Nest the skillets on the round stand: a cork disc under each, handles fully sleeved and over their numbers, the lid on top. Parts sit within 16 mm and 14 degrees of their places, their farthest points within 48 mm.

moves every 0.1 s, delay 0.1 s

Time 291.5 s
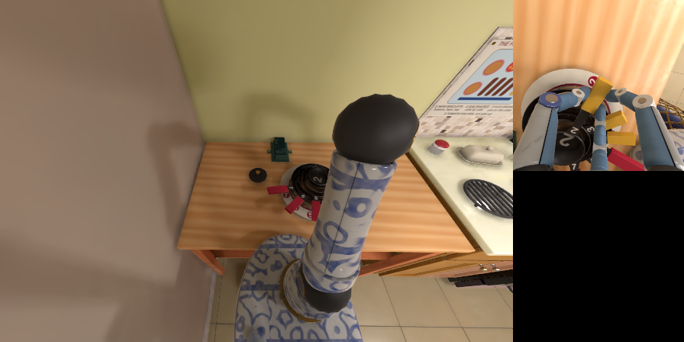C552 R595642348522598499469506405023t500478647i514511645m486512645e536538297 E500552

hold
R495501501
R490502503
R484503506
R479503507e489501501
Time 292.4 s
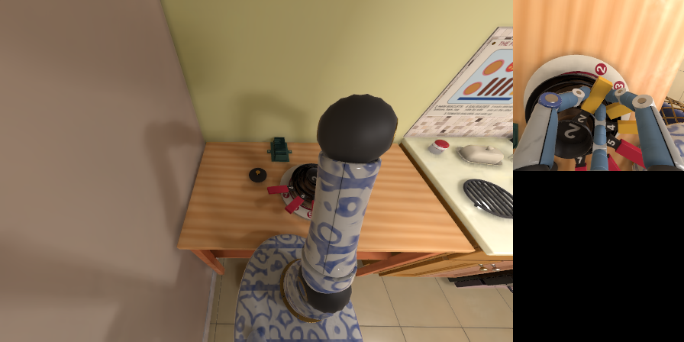C552 R585644351522598499469506405022t500478647i513511645m486512645e529538298 E500552

R496501501e494502502
Re495501502
hold
hold
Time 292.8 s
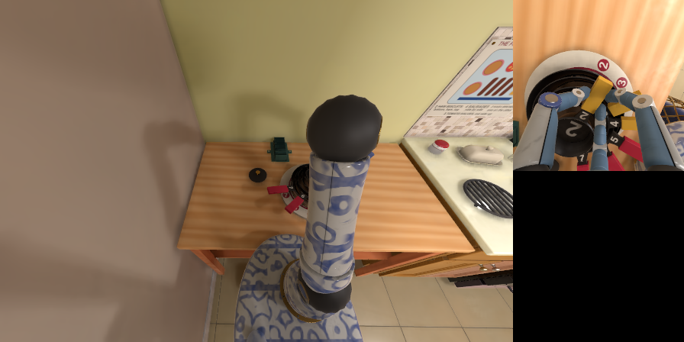C552 R583645352522598499469506405022t500478647i513511644m487512645e526539299 E500552

R502500500i488489492m511487492
R505499500e499502503
R507499499e497502504
R507499499e498502504
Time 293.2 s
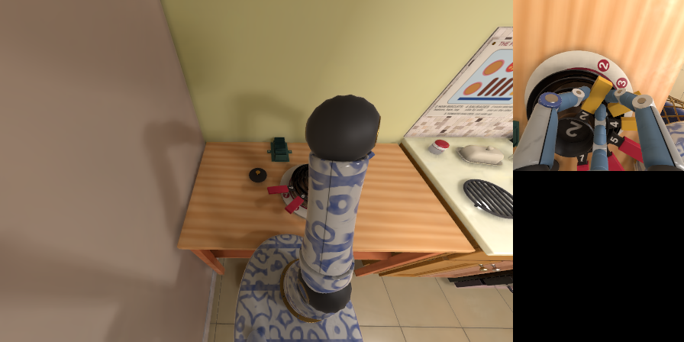C552 R584644352522598499469506405022t500478647i513511644m486512645e526539300 E500552

Re499501502
R502499500
R502499500
hold
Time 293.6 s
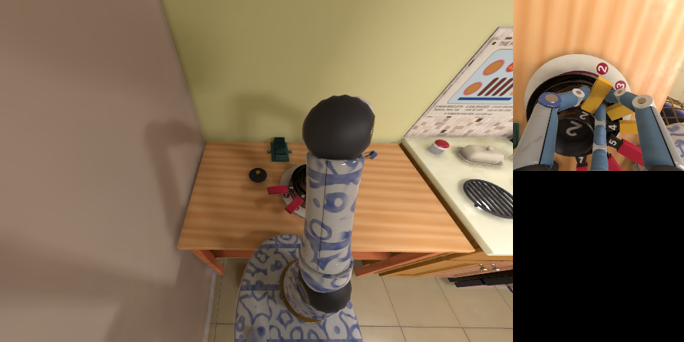C552 R585644352522598499469506405022t500478647i513511644m486512645e526540301 E500552

hold
hold
Rt500509497i494494497m506493496
Rt500501500i499500500m501500500
Rt500499500i501500500m499500500
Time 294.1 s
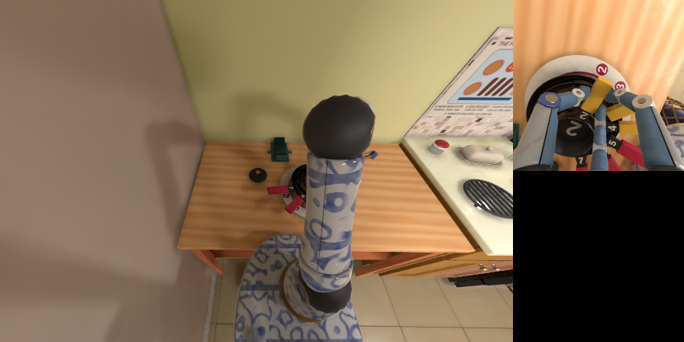C552 R586644352522598499469506405022t500478647i513511644m486512645e526540301 E500552

Rt500499500i501501500m499501500
Rt500498499i502501499m498500499
Rt500498499i502501499m498501499
Rt500495499i507502501m493502501
Rt500496500i508502502m492502502
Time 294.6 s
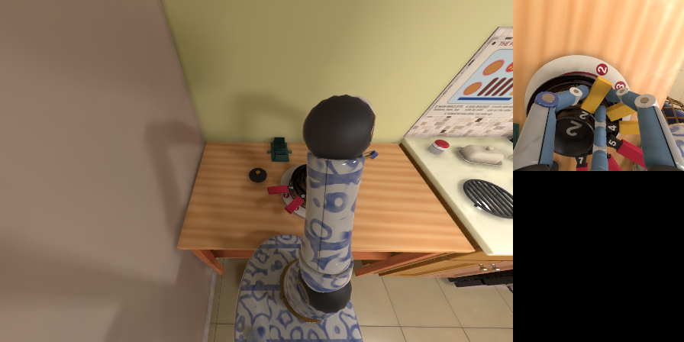C552 R586644352522598499469506405029t500474647i515513644m483513645e526540301 E500552

Rt500498500i508501502
Rm496500501
R500496500
R500488500
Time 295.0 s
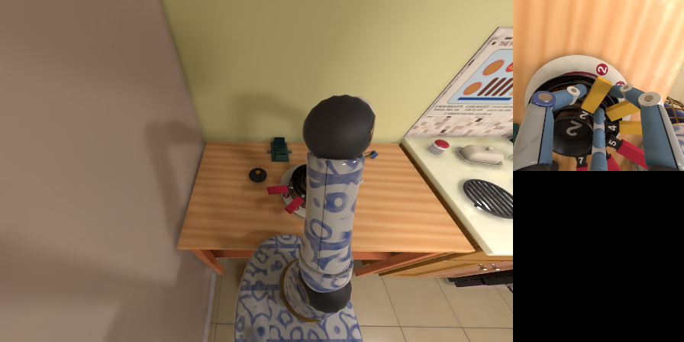C552 R586644352522598499469506405041t500471647i524514646m476515647e526540301 E500552

R500482499
R501480499
R500484500
R500492500
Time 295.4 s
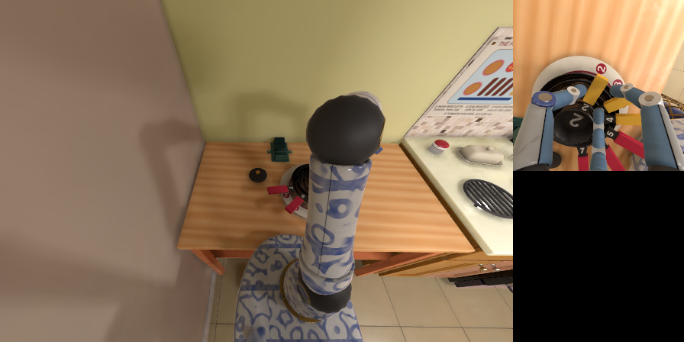C552 R586637352522598500469506405041t500471647i524514646m475514647e526538297 E500552

Ri501500501
hold
Ri501500500
R495500502500498501500t500496500i504502500m496502500
R486500505499495501500
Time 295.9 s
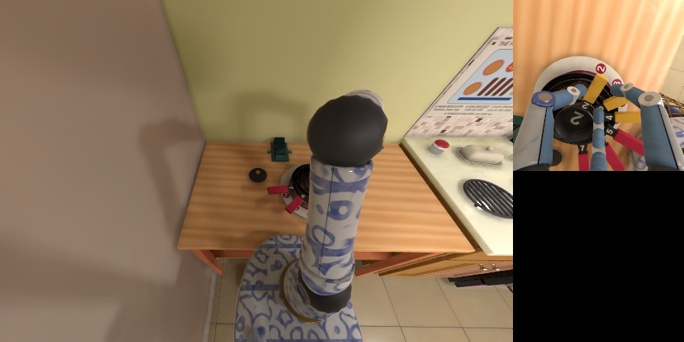C552 R586635352522598499469506405042t500471647i525514647m475514647e526538296 E500552

R473500509498491502500
R460500514498487503500
R458499515498486503500
R464499512498488502500
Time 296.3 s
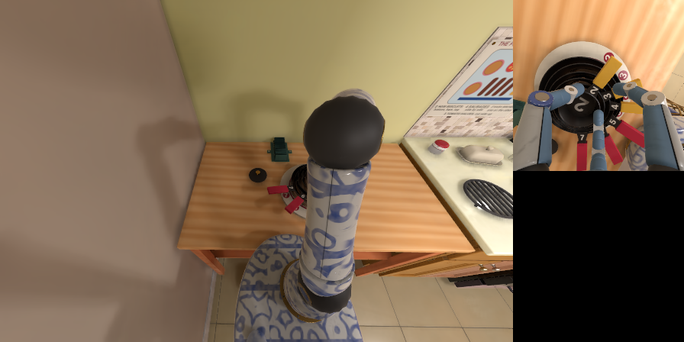C552 R574636356519598500482503402050t500467647i529516647m472516647e524537295 E500552

R476500508497484502500
R490500503496476501500
R499500501494466501500
R500500500493457501500
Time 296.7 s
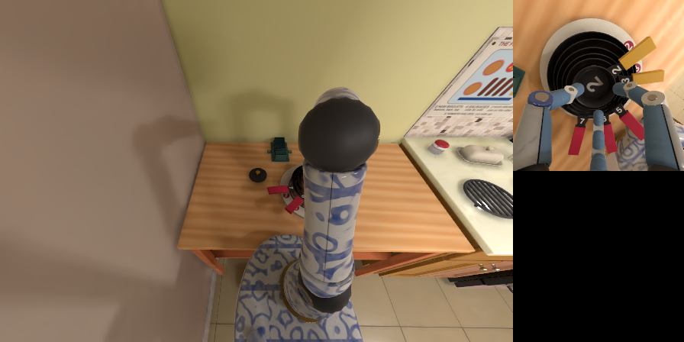C552 R564635359517599500509498400050t500467647i529516647m471516647e522537294 E500552

R500499500492452500500
R500499500492452500500
R501500500492451500500
R501500500492451500500
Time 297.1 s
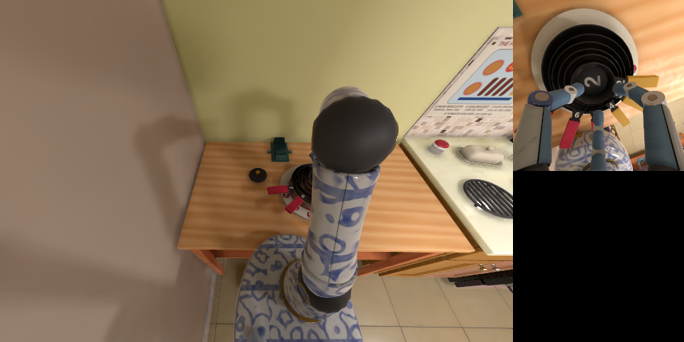C552 R563635360517599500570488429050t500467647i529516647m471516647e526536293 E500552

R500500500492451500500
R500499500492451500500
R500499500491451500500
R501500500491451500500
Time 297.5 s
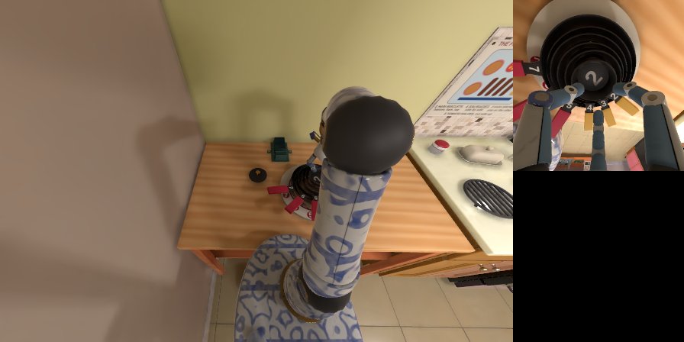C552 R563635360517599500599483497050t500467647i529516647m471516647e530535291 E500552

R500500500492451500500
R500500500492451500500
R500500500492455500500
R500500500493461500500
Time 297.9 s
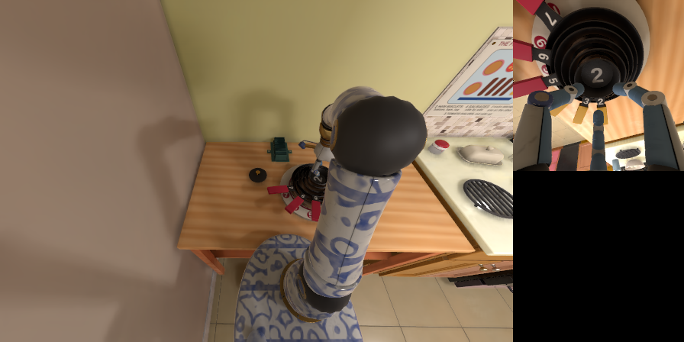C552 R564635360517599500574487566050t500467647i529516647m471516647e532535291 E500552

R495499502495471501500
R486499505497483501500
R472500509498488502500
R459500513498487503500
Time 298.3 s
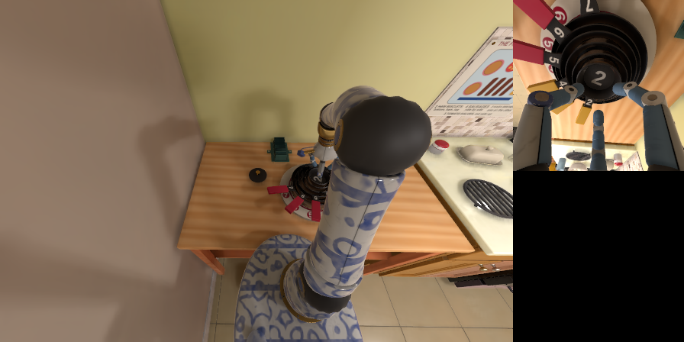C552 R561635361516599500538494592050t500467647i529516647m471516647e533535291 E500552

R453500516498485503500
R451500518498484503500
R451501517498484503500
R451504516498483504500
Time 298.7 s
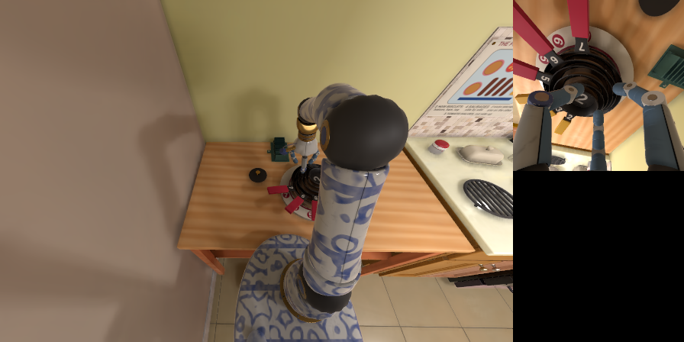C552 R541635367512599500516498599050t500467647i529516647m471516647e529536294 E500552

R453508515499483504500
R457514515499484504500
R459521514499484504500
R462528514500483504500
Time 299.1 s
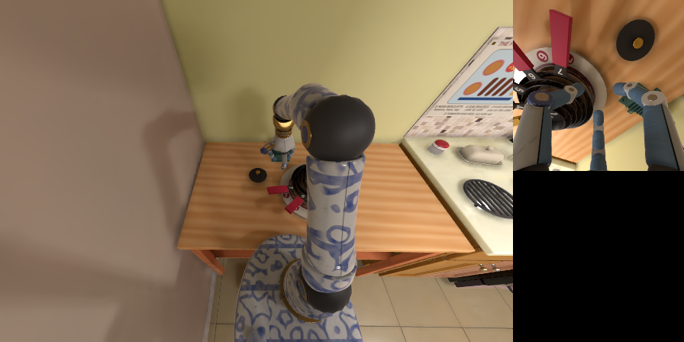C552 R521639374508600500491501600050t500467647i529516647m471516647e524540301 E500552

R465533513500483504500
R466536512500484503500
R470535511500485503500
R477528508501488503500
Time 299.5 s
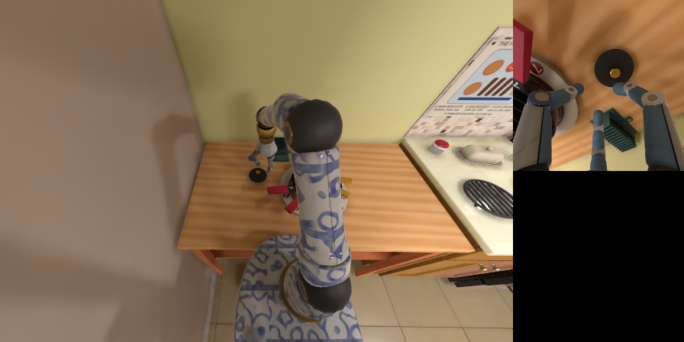C552 R504653380503600500467501594050t500467647i529516647m471516647e519548312 E500552

R486518505501493502500
R494508502501497501500
hold
hold
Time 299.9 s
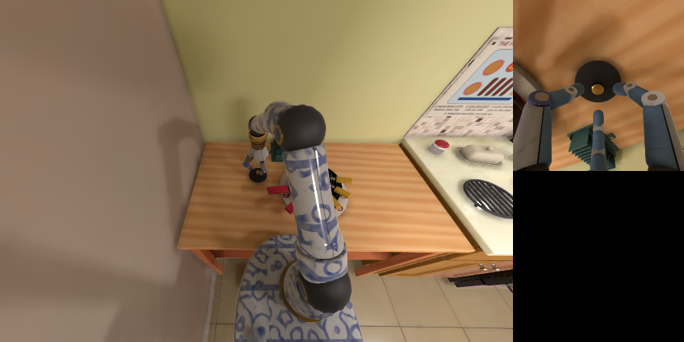C552 R497662382500600500455500589050t500467647i529516647m471516647e517553317 E500552

R500500500
R500500501500499500500
hold
hold
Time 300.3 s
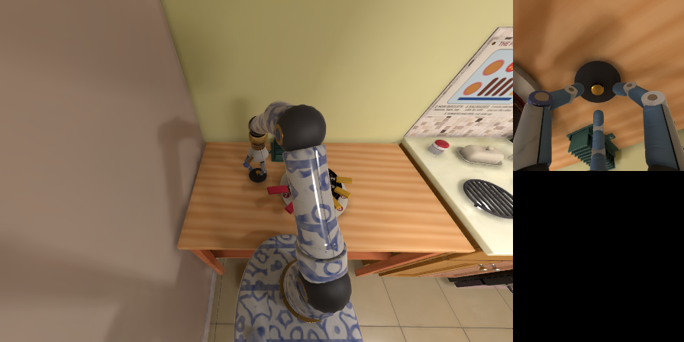C552 R497662382500600500455500589050t500467647i529516647m471516647e517553317 E500552

hold
R500505499t500505500i495497500m505497500
R500510499
R500514499t500505500i495497500
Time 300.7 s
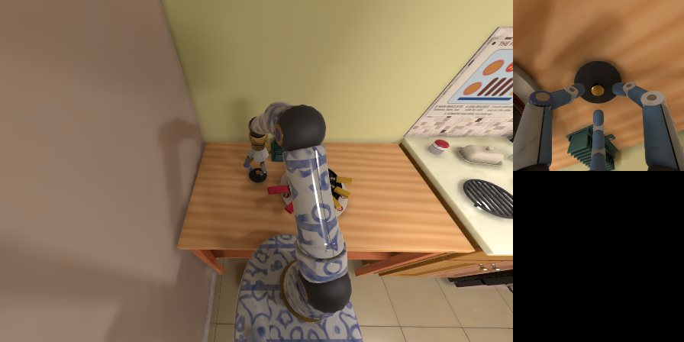C552 R497663382500600500455500589045t500469647i527515647m473515647e517553318 E500552

R500515499t500505500i495497500m505497500
R500512499500501501500t500505500i495497500m505497500
R500508499t500505500i495497500m505497500
R501504500500500500500t500505500i495497500m505497500
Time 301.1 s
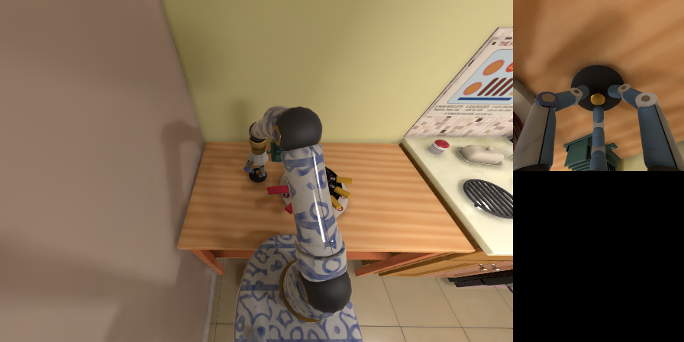C552 R497669382500600500455500589032t500476647i521512647m479512647e517556320 E500552

Rt500505500i495497500m505497500
R500500500t500505500i495497500m505497500
Rt500505500i495497500m505497500
Rt500501500i495497500m505497500
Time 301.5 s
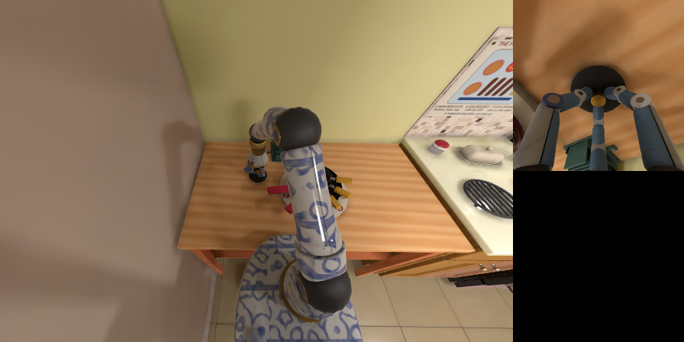C552 R497670382500600500455500589020t500481647i516509647m485509647e517556320 E500552

Ri499500499m505497499
Rt500509496i489494494m510494494
Rt500517492i480488487m519490488
Rt500517492i479488487m519490488
hold
